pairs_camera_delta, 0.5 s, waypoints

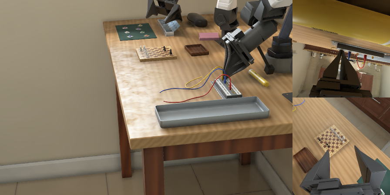R 39 -293 1797, -40 87 -28, -89 -31 33, 75. L 239 -65 1453, -77 62 13, 17 40 -90, 7. Camera 1336, -4 -92 -38

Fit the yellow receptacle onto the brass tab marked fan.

R: position x=+0 y=+0 z=+0 | L: position x=+0 y=+0 z=+0 rotation rx=-1.2 ry=+1.6 rz=+0.7 grip=-7
